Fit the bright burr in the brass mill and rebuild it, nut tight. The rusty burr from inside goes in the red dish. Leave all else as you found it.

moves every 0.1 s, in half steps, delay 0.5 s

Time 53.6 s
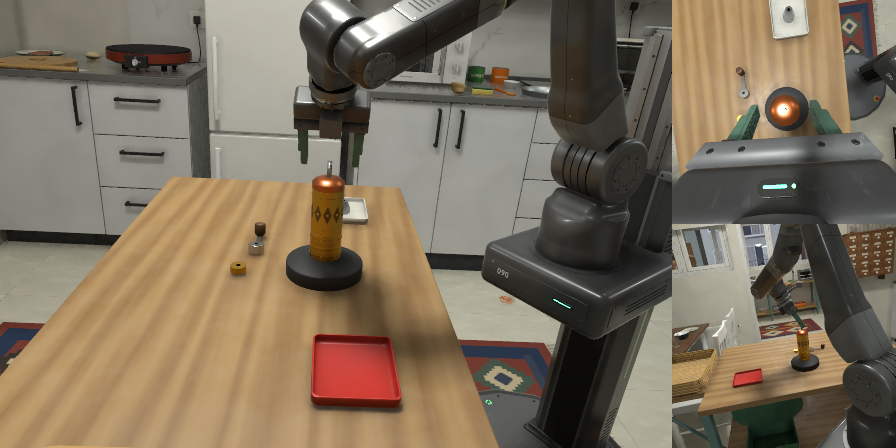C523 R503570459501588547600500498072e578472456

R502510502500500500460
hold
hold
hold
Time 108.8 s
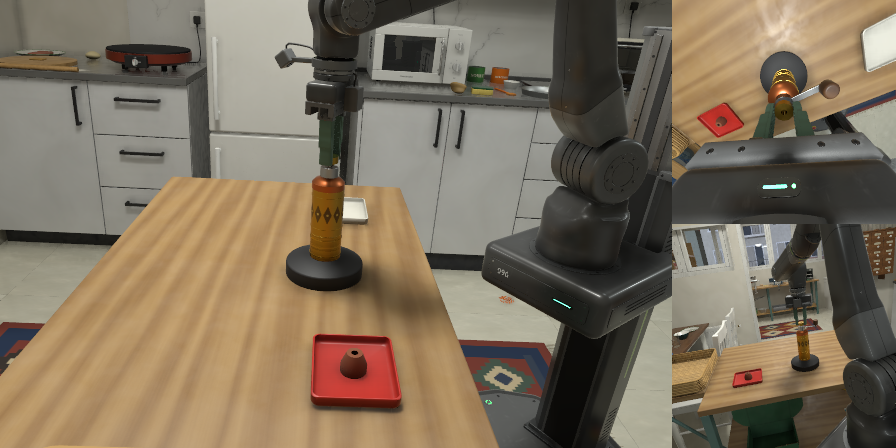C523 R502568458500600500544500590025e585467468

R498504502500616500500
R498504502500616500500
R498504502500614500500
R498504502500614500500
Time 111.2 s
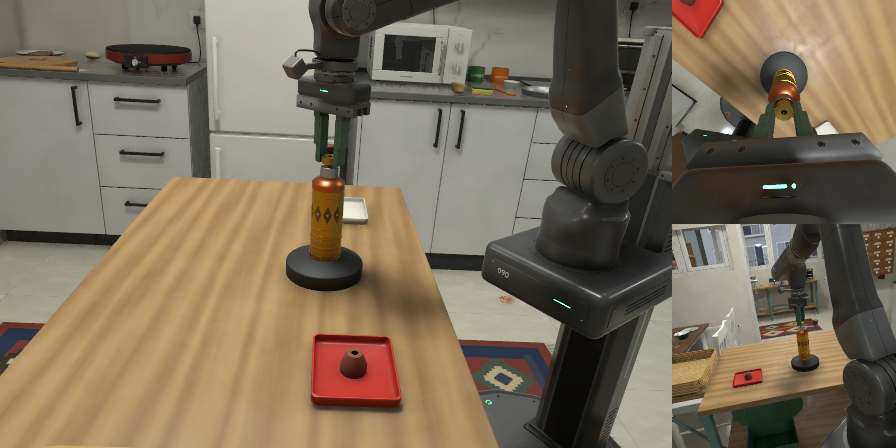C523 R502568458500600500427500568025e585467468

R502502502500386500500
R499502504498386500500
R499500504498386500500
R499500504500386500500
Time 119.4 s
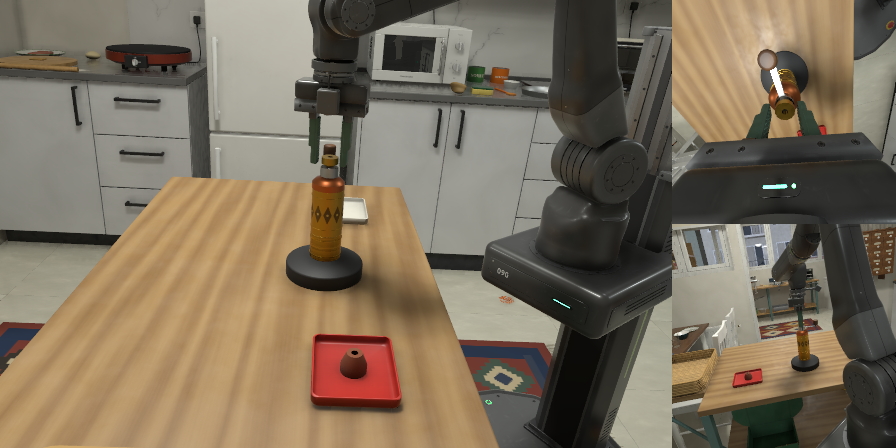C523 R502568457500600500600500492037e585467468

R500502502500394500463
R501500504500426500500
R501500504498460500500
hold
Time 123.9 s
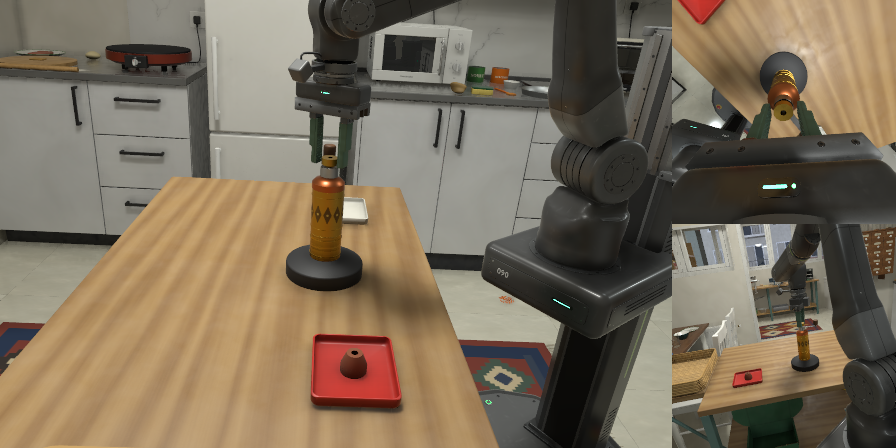C523 R502568457500600500408500538037e585467468

R501502504500386498500
R502500502500388498500
R500502502498388500500
R499502504498386500500
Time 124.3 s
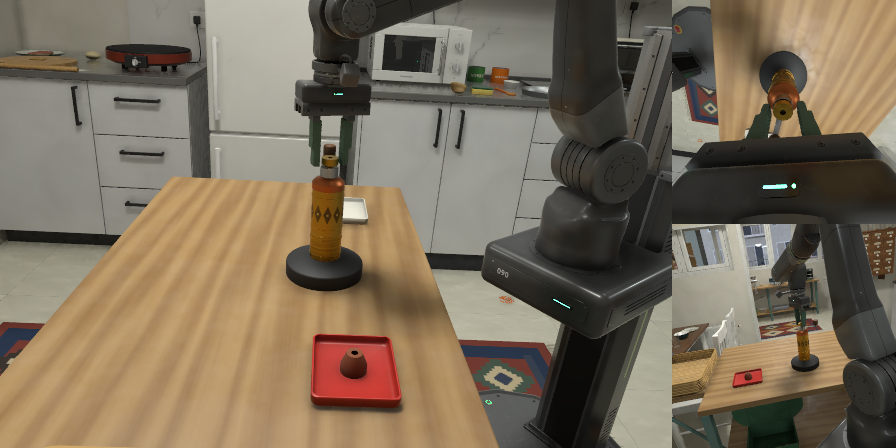C523 R502569457500600501415500448037e585467468

R501502504500386500500
R501500504500386500500
R502500502500386500500
R499502504500386500500
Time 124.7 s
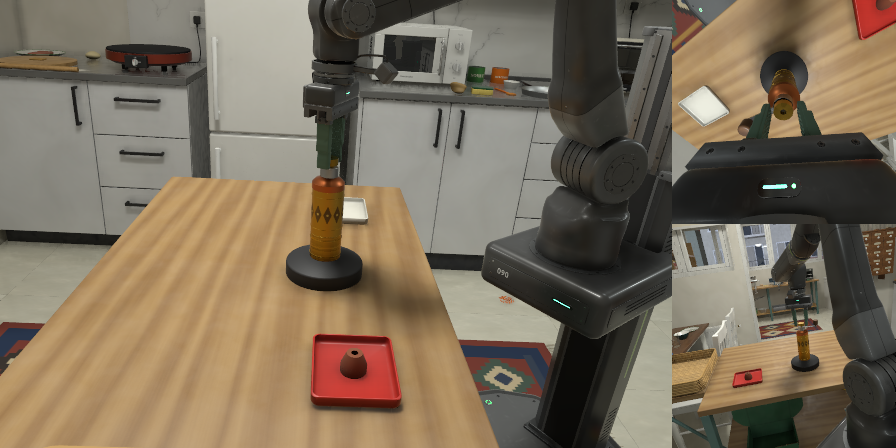C523 R502568457500600500471500404037e585467468

R499502504500388500500
R499502504500388500500
R502502502500386500500
R502502502500386500500
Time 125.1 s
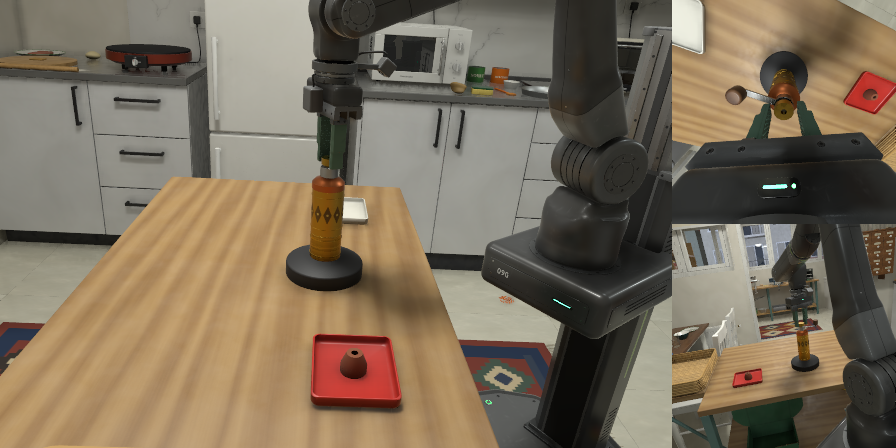C523 R502568458500600500552500415037e585467468

R502502502500386500500
R499502504500386500500
R499502504498386500500
R501500504498388500500
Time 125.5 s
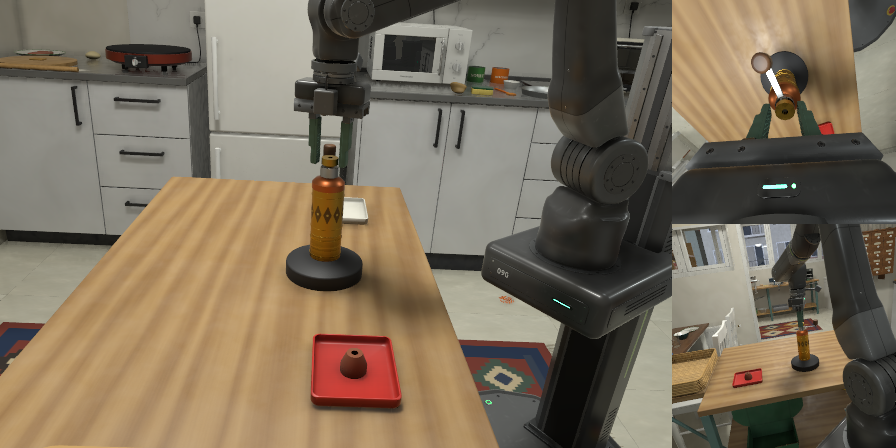C523 R502568458500600500598500481037e584467468

R502500502500388500500
R502502502500392502463
R499502504500424500500
R499502504500462500500
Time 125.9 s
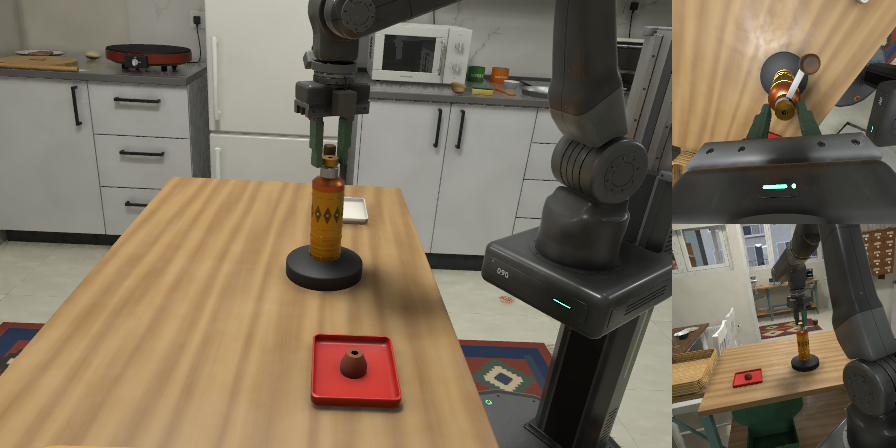C523 R502569458500600500580500560037e584467468

R499502504500486500500
R502502502
hold
hold
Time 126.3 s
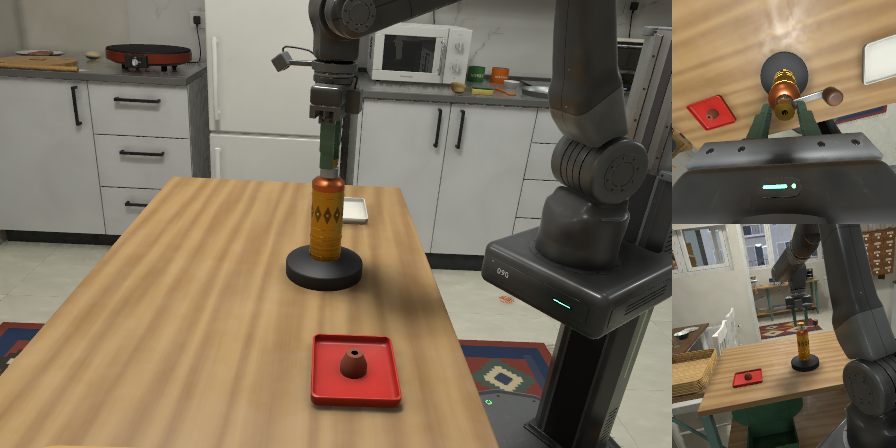C523 R502568458500600500510500600037e585467468

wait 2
R502502502498546500500
R502502502498592500500
R502502502500614500500
R502502502500614500500
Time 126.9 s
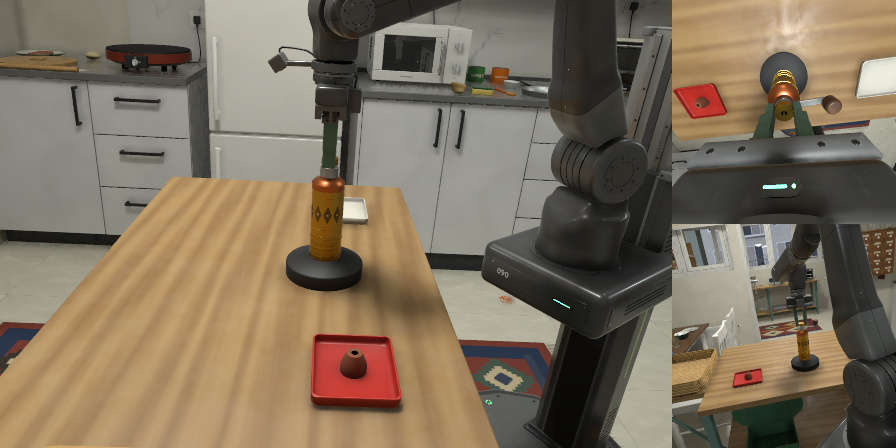C523 R502569458500600500503500600025e584467468

R502502500500614500500
R500502500500616502500
R500502500500616502500
R500502500500614500500
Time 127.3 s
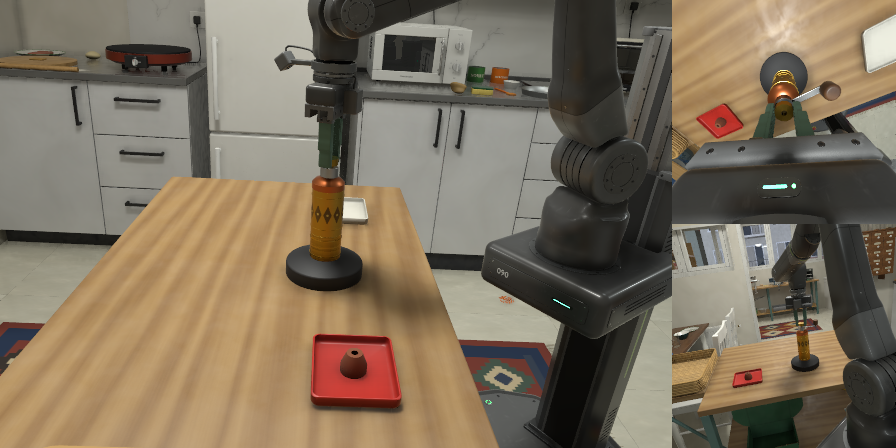C523 R502569458500600500544500590025e584467468

R500502500500614500500
R498502500500614502500
R498502500500614502500
R498502500500616502500
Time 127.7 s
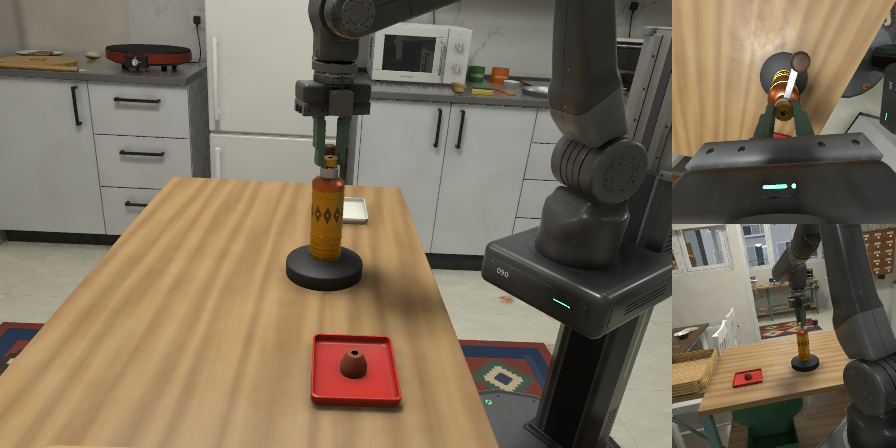C523 R502569458500600500596500527025e585467468

R498502500500616502500
R496502501500614502500
R496502501500614502500
R496502501500614502500
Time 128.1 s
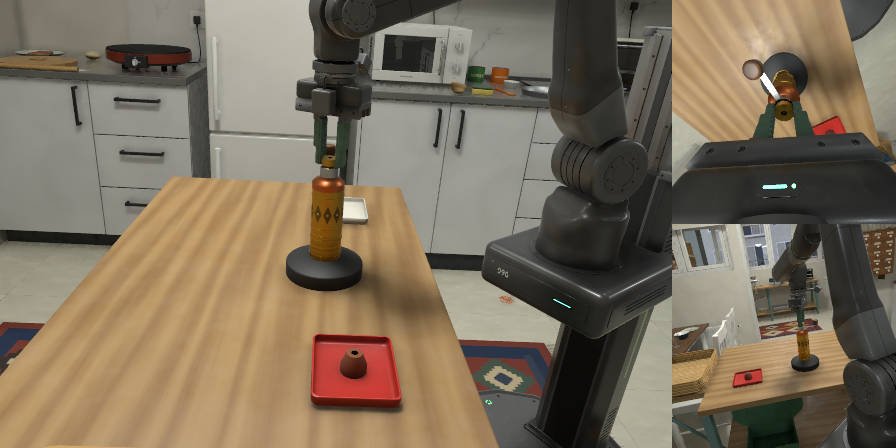C523 R503569458500600500585500447025e585467468

R496502501500616500500
R495502503502616500500
R495502503502614500500
R497502504502614502500
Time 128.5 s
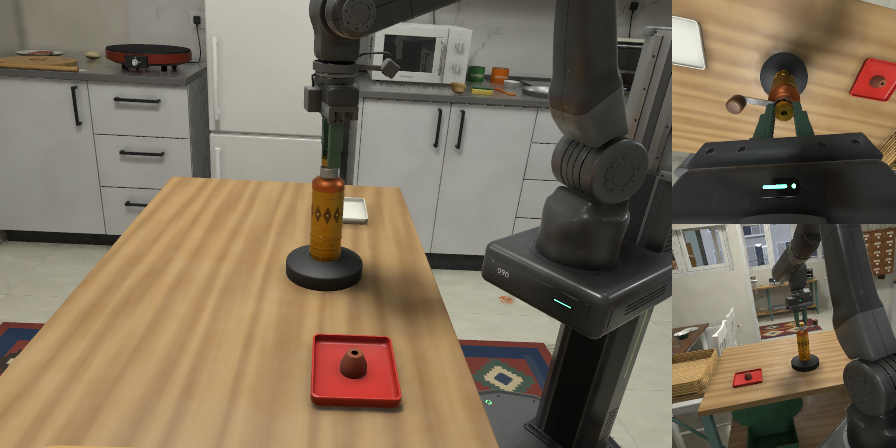C523 R503569458500600500507500400025e584467468

R497502504502614502500
R497502504500614500500
R497502504500614500500
R499502506500616500500
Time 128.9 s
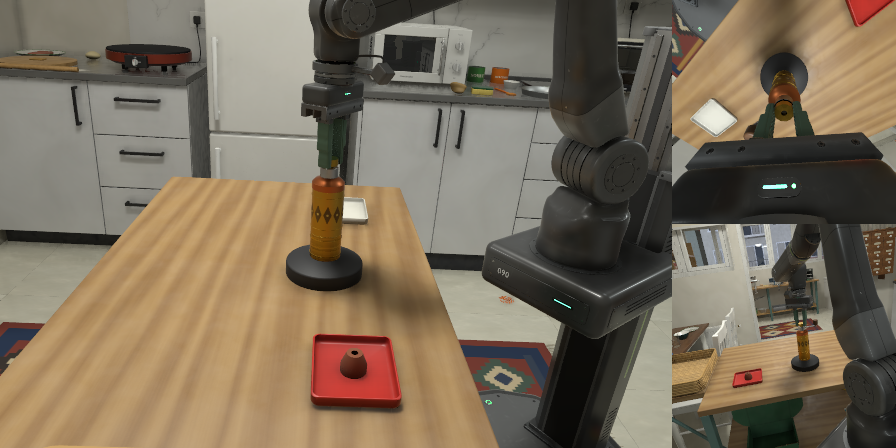C523 R503569457501600500431500428025e584467468

R499502506500616500500
R499502504500608500512
R499502504500576500500
hold
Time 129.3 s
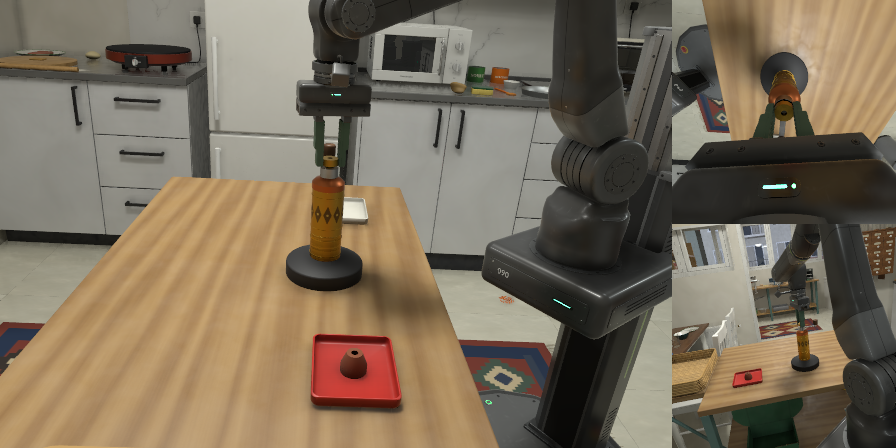C523 R502569457500600500400500492025e584467468

R501502504500468500500
R501502504500414500500
R501502504500390500500
R500502502500388500500
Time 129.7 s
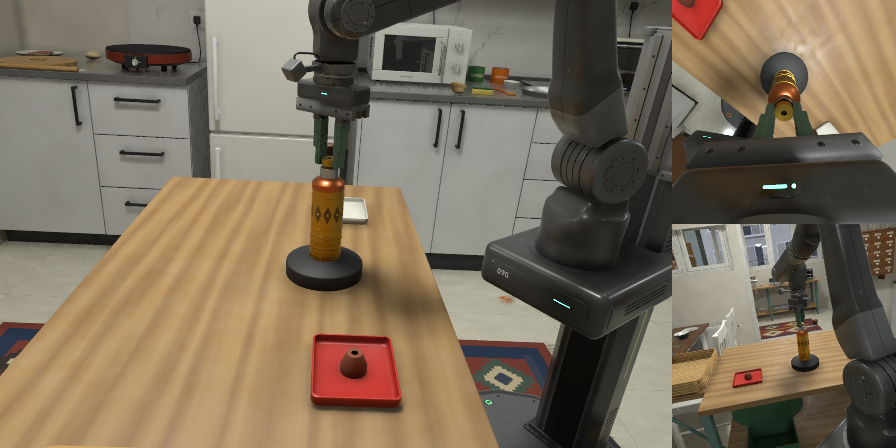C523 R502569457500600500424500565025e584467468

R500500502500388500500
R500500502500386500500
R501502504500386500500
R501502504500386500500
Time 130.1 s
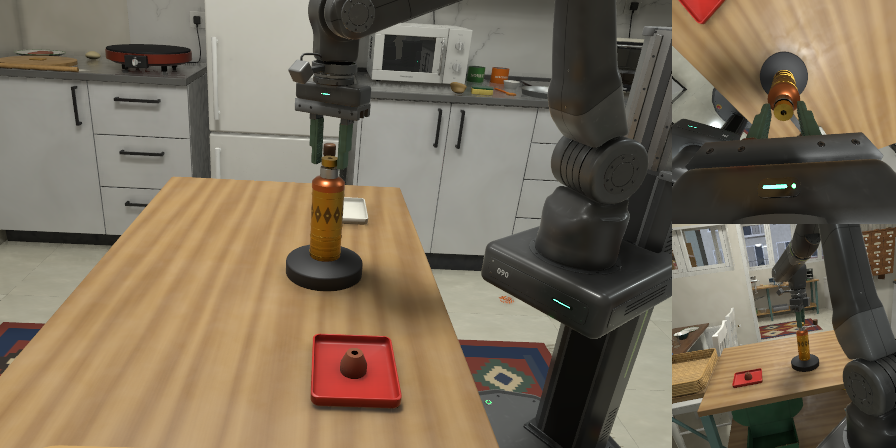C523 R502569458500600500407500538037e584467468

R501502504500386500500
R500502502500386500500
R500502502500386500500
R500502502500388500500
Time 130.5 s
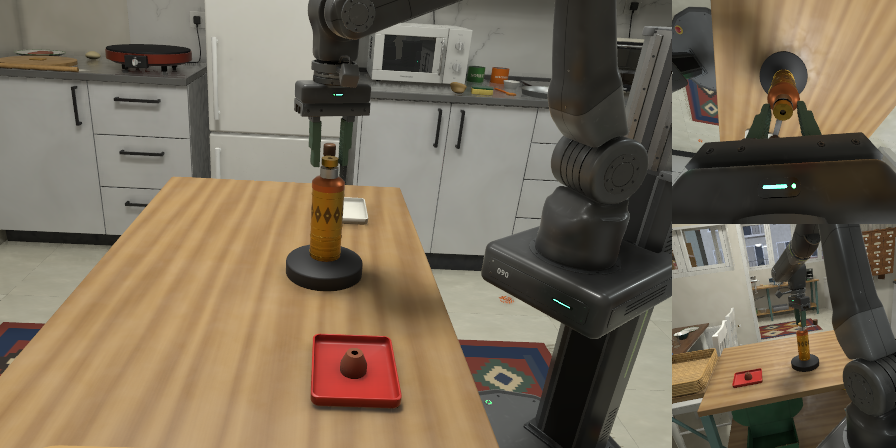C523 R502569457500600500410500457037e584467468

R501502504500388500500
R501500504500386498500
R499500504500386498500
R500502502500386500500
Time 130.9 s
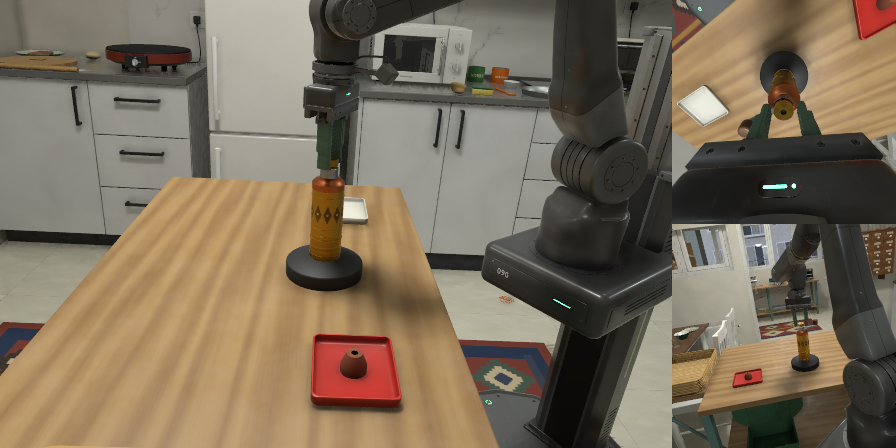C523 R502569457500600501472500404037e585467468

R502502502498386500500
R501502504500386500500
R499502504500388500500
R502502502500388500500
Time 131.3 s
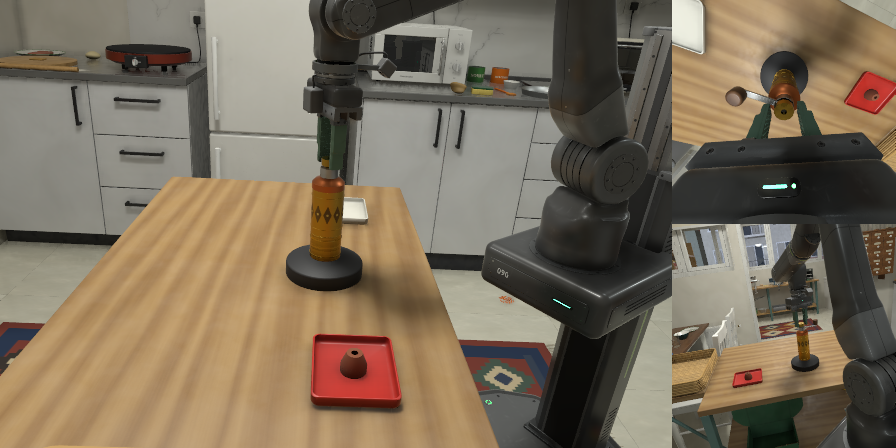C523 R502569458500600500561500420037e584467468

R502502502500386500500
R501502504500386500500
R499502504500386500500
R499500504500386500500
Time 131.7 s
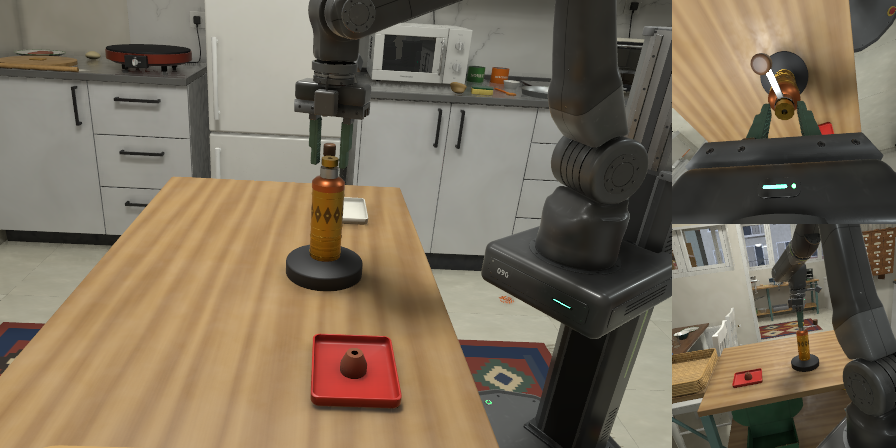C523 R502569458500600500598500481037e584467468

R500500502500386500500
R502502502498394500463
R501502504498426500500
R501502504500462500500
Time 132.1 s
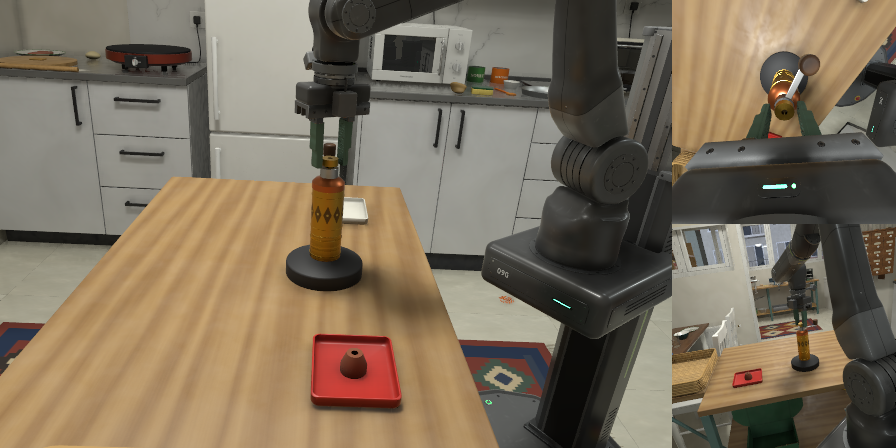C523 R502569458500600500573500568037e584467468

R499502504500486500500
R500502502
hold
hold
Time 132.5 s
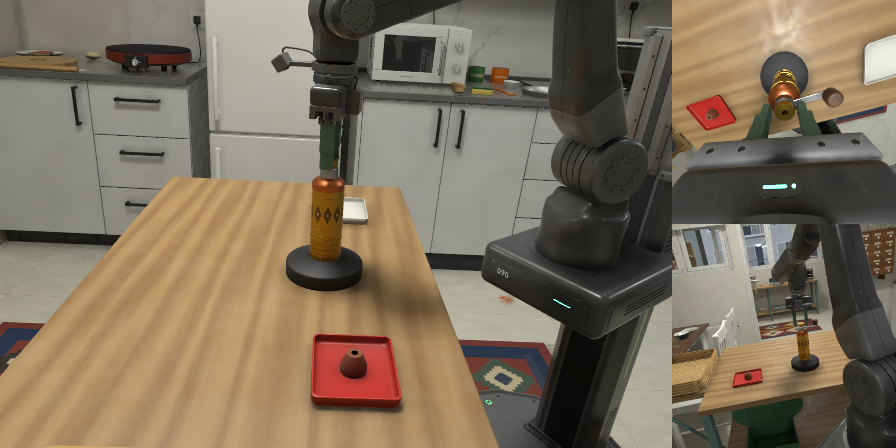C523 R502569457500600500514500599037e584467468

hold
hold
R500502502500540500500
R500502502500580500500
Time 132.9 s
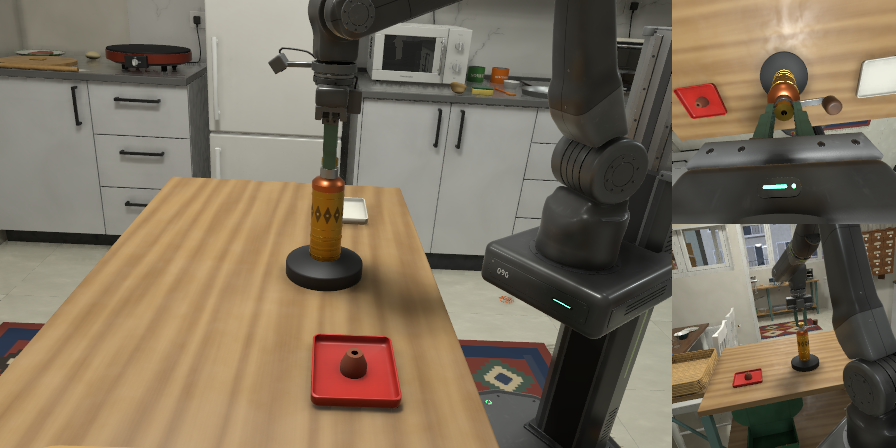C523 R502569458500600500504500600025e584467468

R500502502500600500500
R500502502500602500500
R500502502500602500500
R500502502500600500500
R500502502500600500500
R500502502500602500500
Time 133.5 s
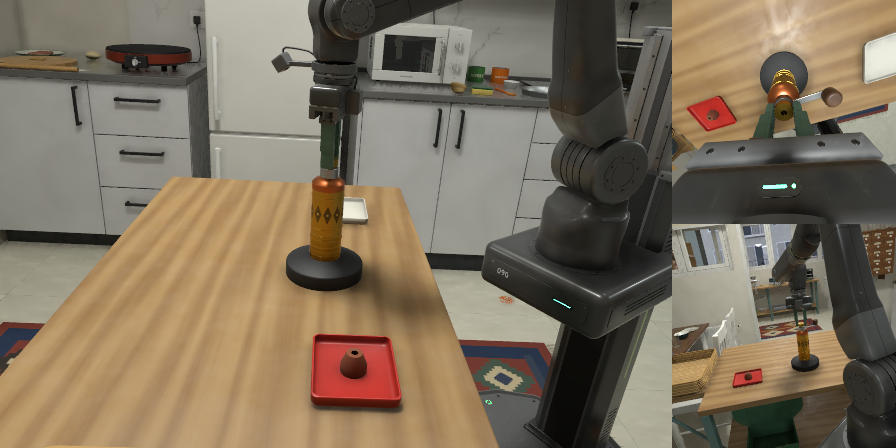C523 R502569458500600500539500592025e584467468

R500502502500602500500
R500502502500602500500
R498502502500602500500
R498502502500600500500
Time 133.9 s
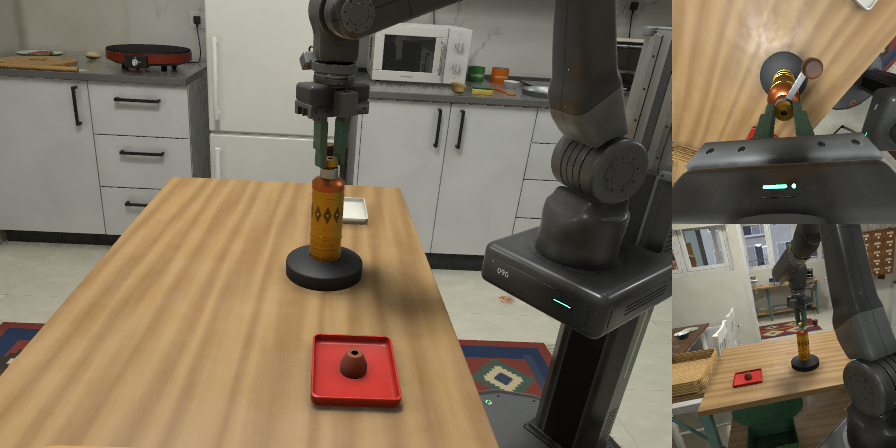C523 R502569458500600500587500550025e584467468

R498502502500600500500
R498502502500602500500
R498502502500602500500
R498502502500598500500
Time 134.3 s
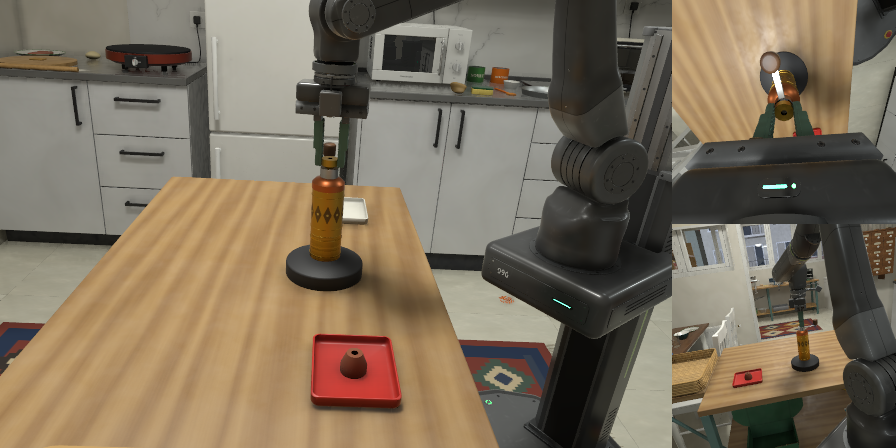C523 R502569458500600500598500479025e584467468

R498502502500586500500
R498502502500574500500
R498502502500568500500
R498502502500568500500
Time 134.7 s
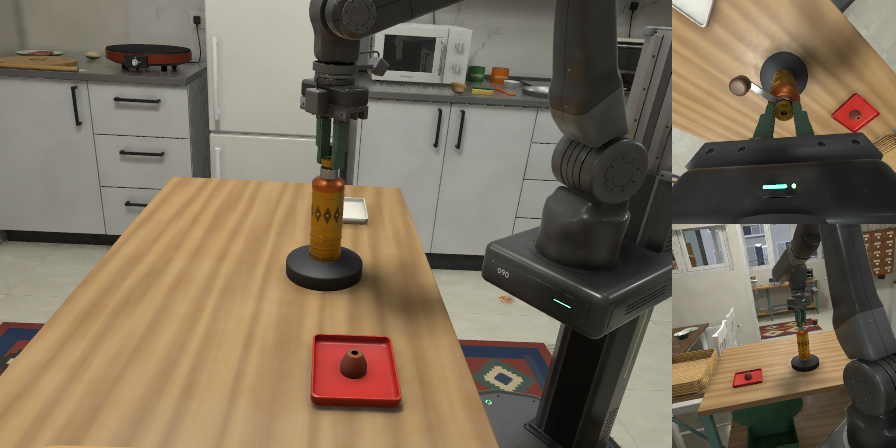C523 R503569458500600500559500419025e584467468

R498502502500568500500
R497502504500566500500
R497502504500566500500
R497502504500564500500
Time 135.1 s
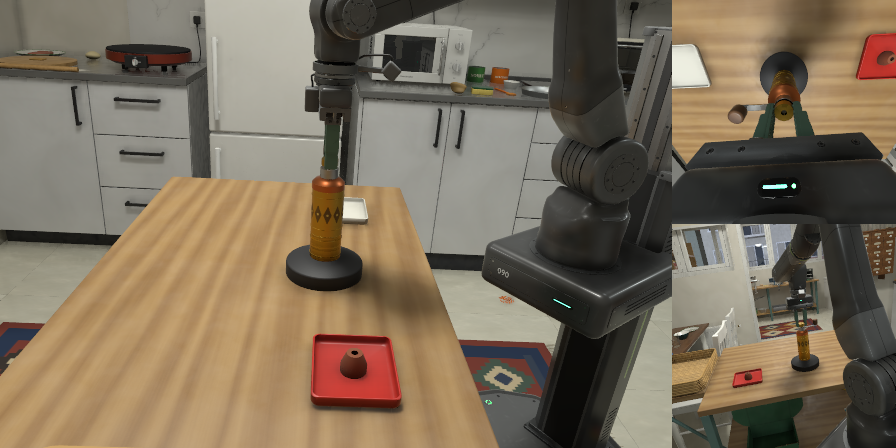C523 R503569458500600500500500400025e584467468

R497502504500544500500
hold
hold
hold
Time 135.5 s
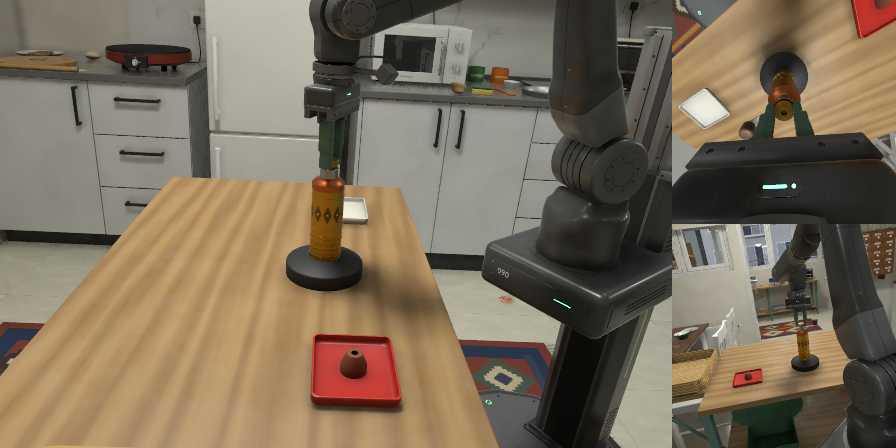C523 R503569458500600500455500411025e584467468

R500502502500504502518
hold
hold
hold
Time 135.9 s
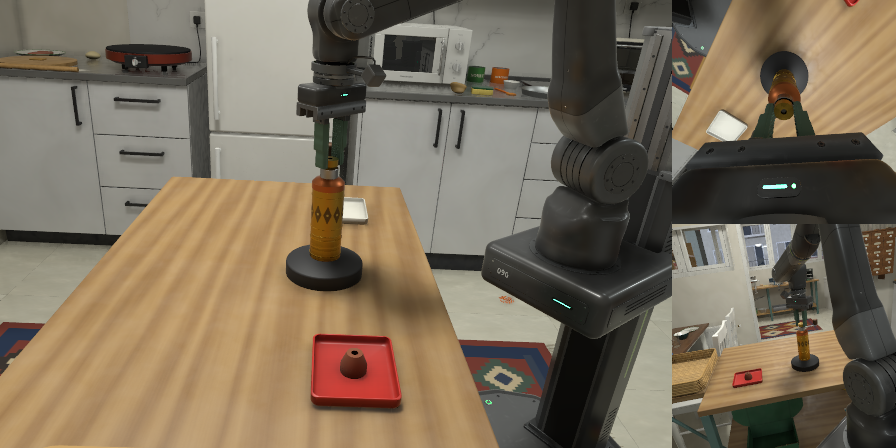C523 R502569458501600500431501427026e584467468

hold
hold
R502494502
R502482502
R503462505
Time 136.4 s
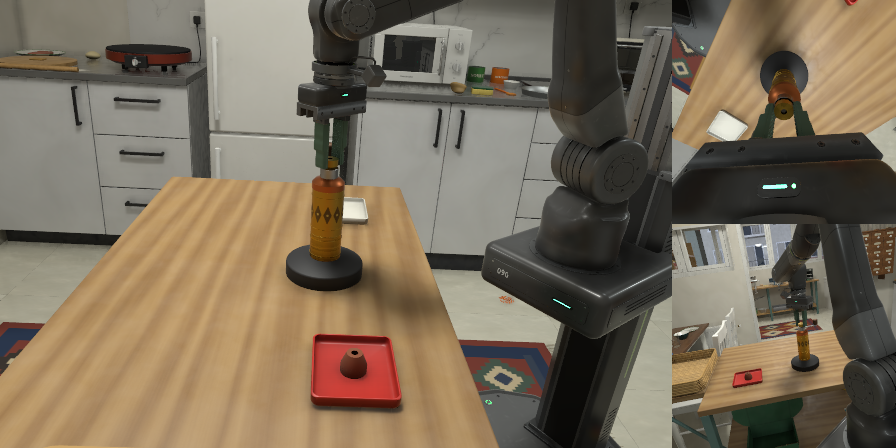C523 R502569458500600501431500428026e584467468

R509442506
R525432509500500500540
R545438512500500500540
R550456515500500498540
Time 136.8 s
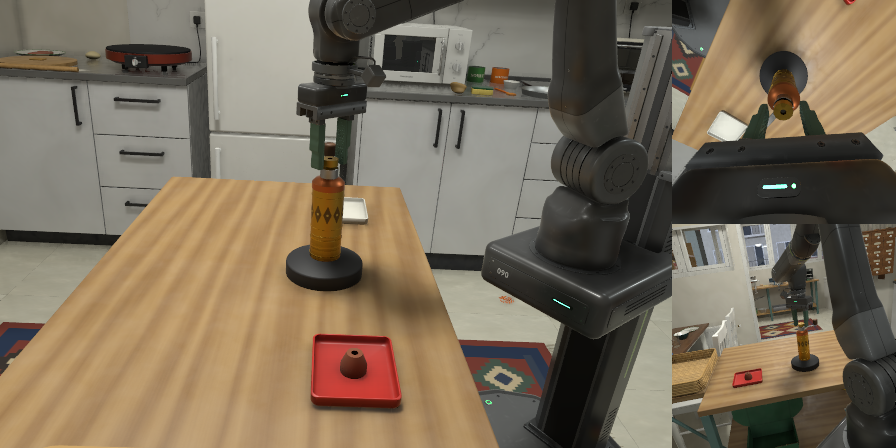C523 R502569457500600500430500429044e585467468

R537476511500500498540
R521492508498500500532
R511498506
R505498505500500500500
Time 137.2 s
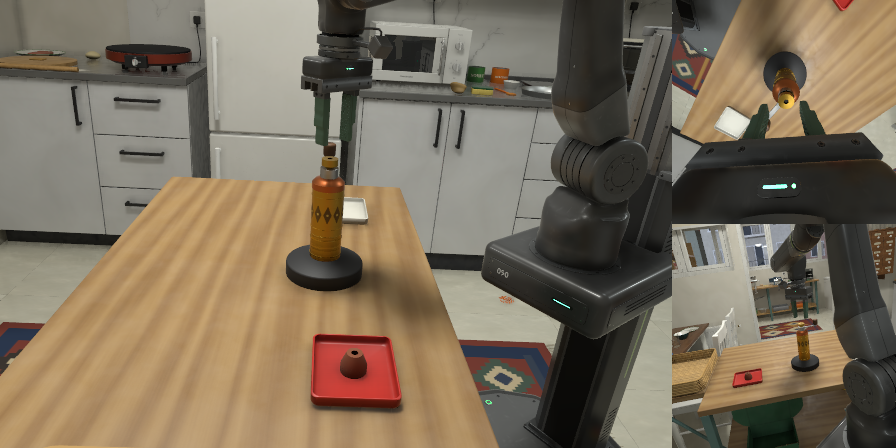C523 R506556458499600500430500429046e595463471

hold
hold
hold
hold
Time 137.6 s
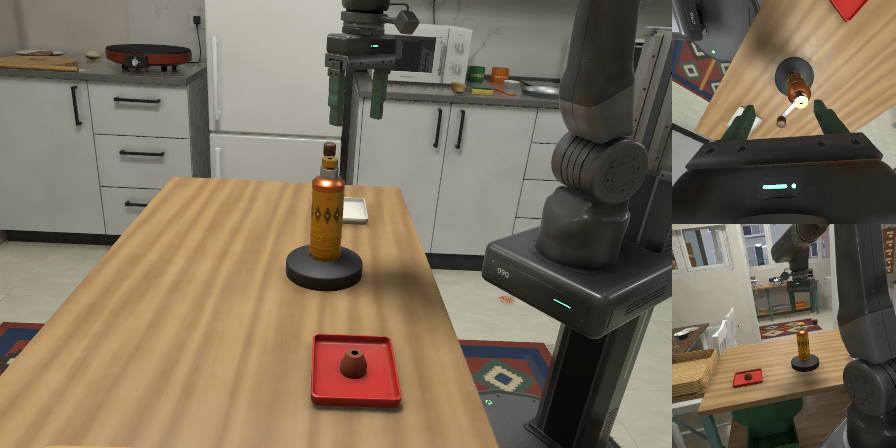C523 R513551460500600500430500429094e600462472

hold
hold
hold
hold
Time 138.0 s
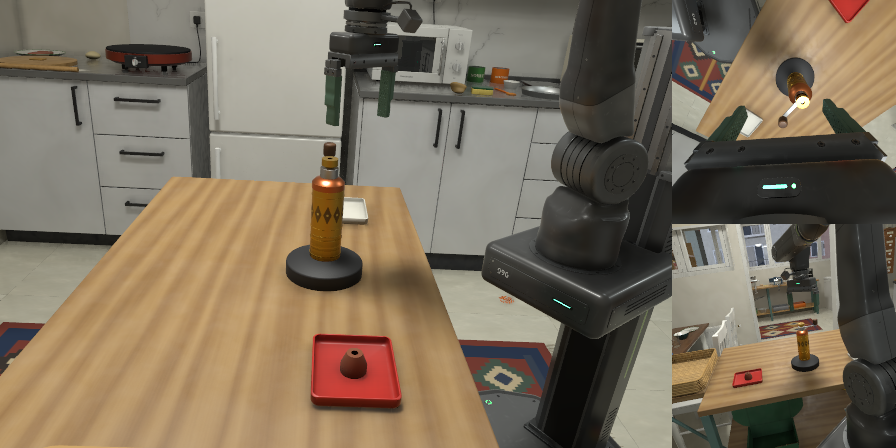C523 R513550460500600500430500429110e601462472

hold
hold
hold
hold
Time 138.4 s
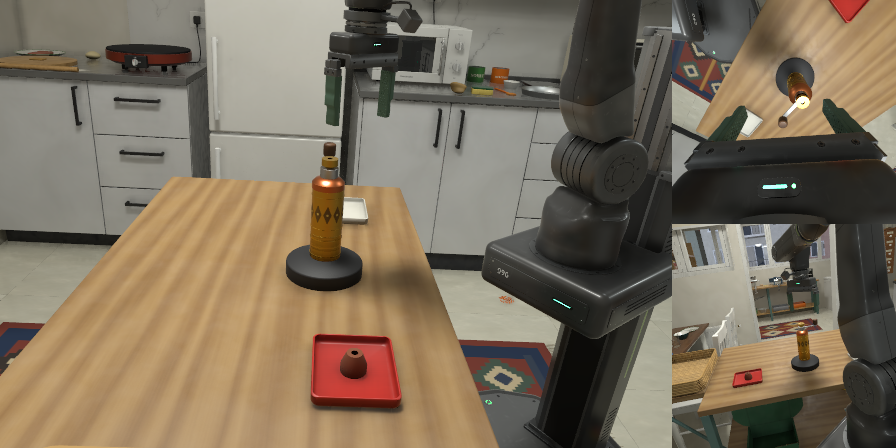C523 R513550460500600500430500429110e601462472

hold
hold
